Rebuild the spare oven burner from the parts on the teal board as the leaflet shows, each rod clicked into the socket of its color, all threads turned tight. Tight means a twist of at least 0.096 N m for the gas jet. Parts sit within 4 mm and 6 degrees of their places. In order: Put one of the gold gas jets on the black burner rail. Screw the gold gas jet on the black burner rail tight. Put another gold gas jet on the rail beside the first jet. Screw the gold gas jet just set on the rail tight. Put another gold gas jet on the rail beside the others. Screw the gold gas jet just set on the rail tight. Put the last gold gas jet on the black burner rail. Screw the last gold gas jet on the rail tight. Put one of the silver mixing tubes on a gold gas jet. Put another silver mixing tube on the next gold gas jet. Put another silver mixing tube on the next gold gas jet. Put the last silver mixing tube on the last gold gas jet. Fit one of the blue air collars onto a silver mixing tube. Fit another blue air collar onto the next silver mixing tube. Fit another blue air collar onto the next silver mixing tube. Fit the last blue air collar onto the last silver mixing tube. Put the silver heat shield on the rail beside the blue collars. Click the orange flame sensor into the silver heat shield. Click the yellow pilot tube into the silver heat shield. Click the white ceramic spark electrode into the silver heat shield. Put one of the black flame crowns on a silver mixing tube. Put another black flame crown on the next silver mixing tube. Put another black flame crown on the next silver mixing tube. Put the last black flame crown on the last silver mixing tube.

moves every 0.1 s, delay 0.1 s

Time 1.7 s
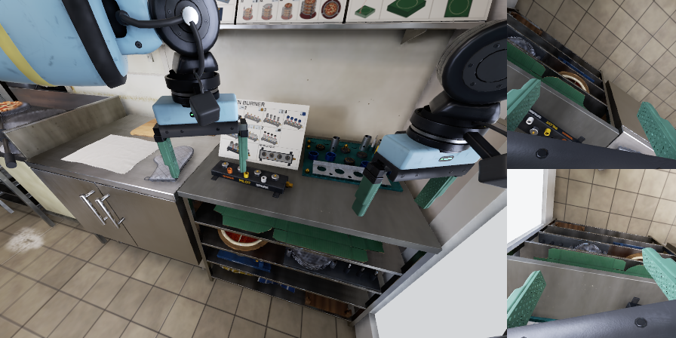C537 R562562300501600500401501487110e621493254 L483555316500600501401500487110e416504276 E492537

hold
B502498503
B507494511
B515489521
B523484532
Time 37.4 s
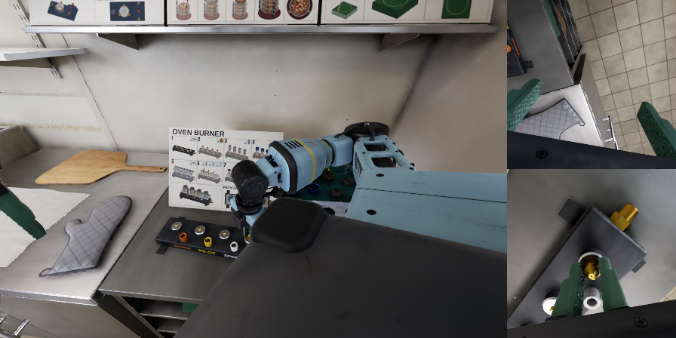C536 R500622329499600500549501413018e574558352 L423555272500600500442500418110e407505197 E445536

R500500501500553499500
R500500501500553499500e499498501
R500500501500552499500
R500500501500552499500
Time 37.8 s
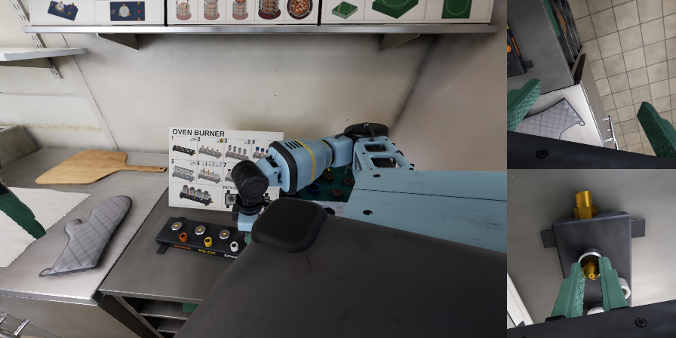C536 R500622329499600500472500404018e573557352 L423555272500600500442500418110e408505197 E445536

R500500501500552499500
R500500501500552500500
R500500501500550500500
R500500501500539499500
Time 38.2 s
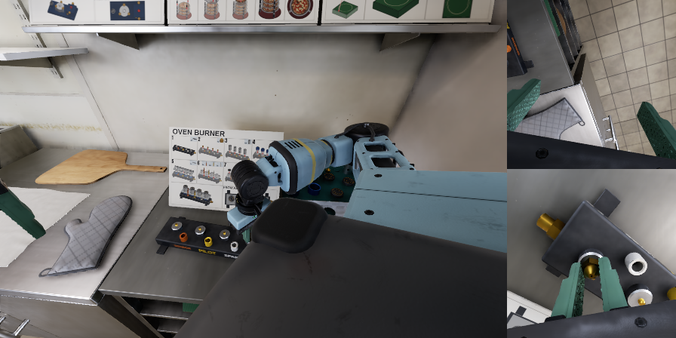C536 R500622329499600500413499451018e574558351 L423555272500600501442500418110e408505197 E445536

R500500502500527500500
R500500502500522500500
R500500502501522499500
R500500502501522499500
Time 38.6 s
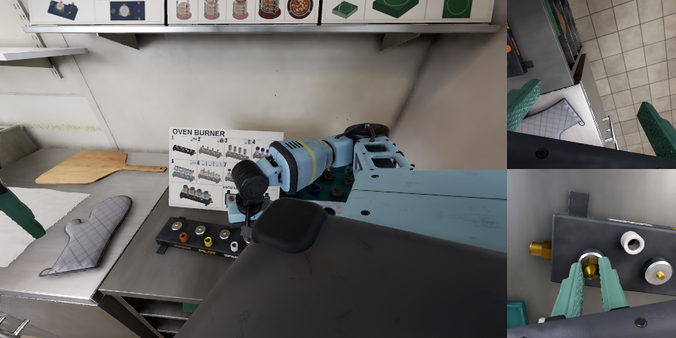C536 R500622329499600500400499491018e574559351 L423555272500600501442500418110e408505197 E445536

R500500502500520500500
R501500502500515500500e501495500
R501500502500510500500
R500500500500498500500
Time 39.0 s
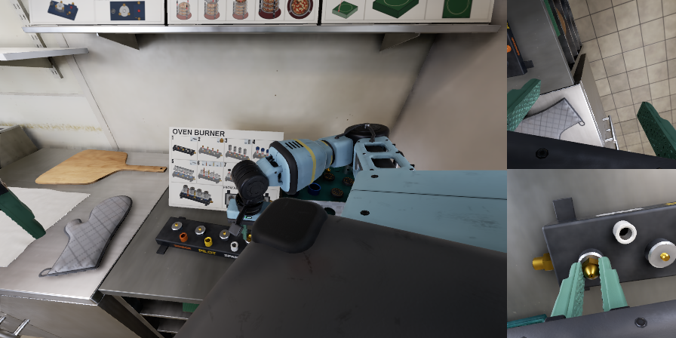C536 R500622329499600500401499516018e574558352 L423555272500600501442500418110e408505197 E445536

hold
hold
hold
hold
R500500500500499500510
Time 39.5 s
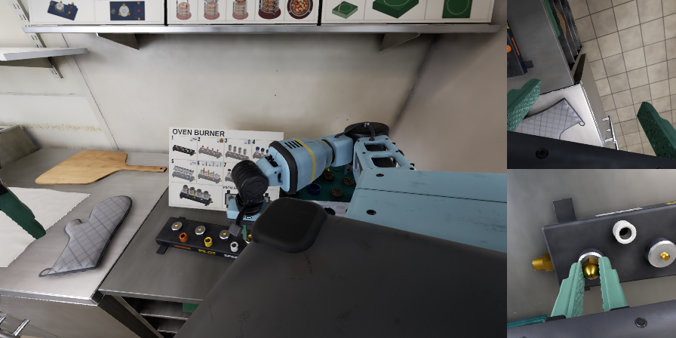C536 R500622329499600500401499513018e574558351 L423555272500600500442500418110e408505197 E445536

hold
hold
hold
R500498500
R500489501
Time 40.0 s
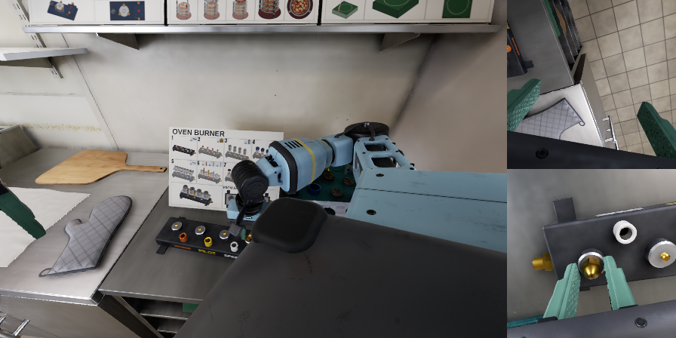C536 R500622328499600500401499512028e574558351 L423555272500600500442500418110e408505197 E445536

R501479503
R505476510500498500500
R512478520500494500500
R523484533500490500500
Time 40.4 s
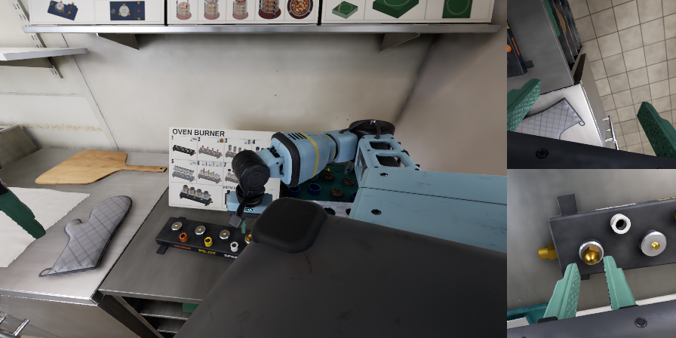C536 R502614332499600500400499510028e579554350 L423555272500600501442500418110e408505197 E445536

R533490541500487500500
R541495542500484500500
R545499540500481500500
R547502538500480500500
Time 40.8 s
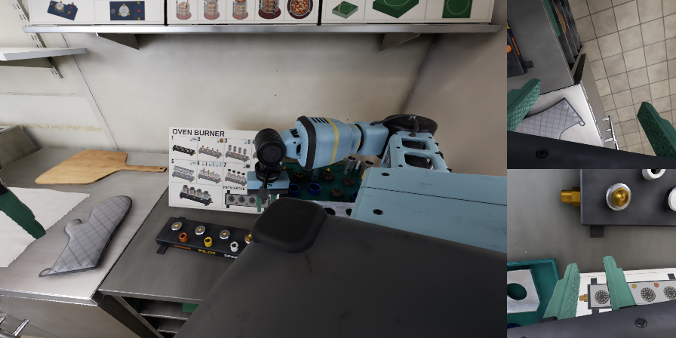C536 R517610349499600499401499489028e596548339 L423555272500600501442500418110e407505197 E445536

R548503538501479499500
R547502538501479499500
R545502539501478500500
R543503542501477500500e510497489
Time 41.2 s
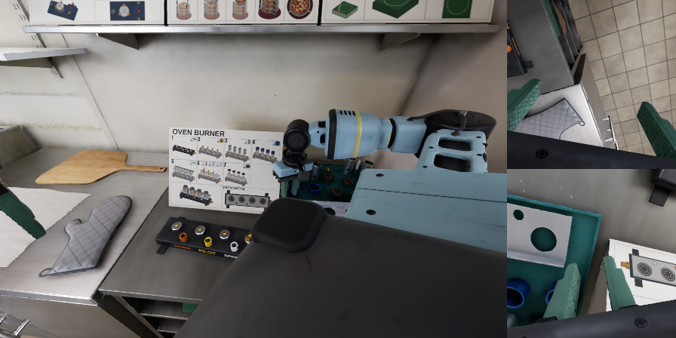C536 R538611365500600500409499458028e606543330 L423555272500600501442500418110e408505197 E445536

R539503545500478500500e503502497
R531503551500478499500e494505507
R521505555501478499500e484508517
R508506557501479500500
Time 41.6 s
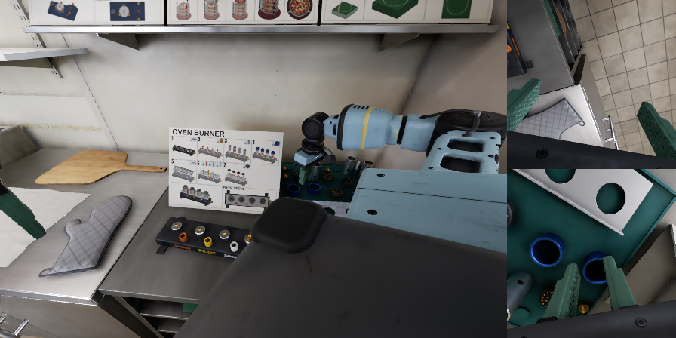C536 R553612386500600499428499431028e604544332 L423555272500600501442500418110e407505197 E445536

R496508558501480499500
R485510556501481499500
R478512552501483499500
R475514544501486500500
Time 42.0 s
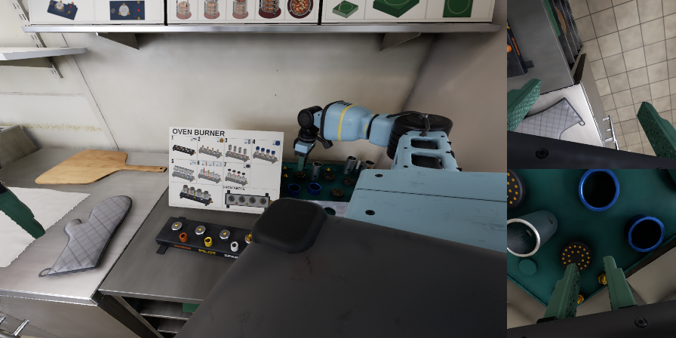C536 R551615411500600499451499413028e586552346 L424555272500600501442500418110e408505197 E445536

R475515536501488500500
R479516527501492499500
R483517519501496499500
R488516511
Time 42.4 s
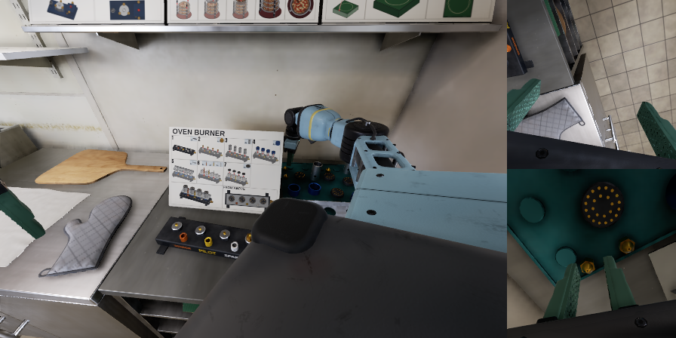C536 R543622425500600499464499407028e566559354 L424555272500600501442500418110e408505197 E445536

R493512506
R498506502
R499502500
hold
